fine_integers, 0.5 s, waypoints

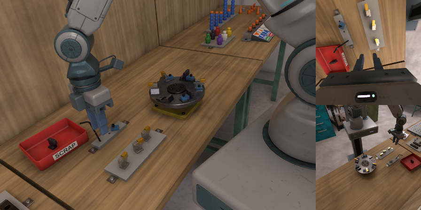R 455 248 137, -1 0 -100, -100 -7 1, 27. Base. Camera -51 444 525, 66 -51 -55, -66 -75 -10
45481,24844,13748,22992,-21347,-127,2657,0,0,0

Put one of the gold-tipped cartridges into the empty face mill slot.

41386,23091,7818,25674,-17906,-160,2657,3,0,10
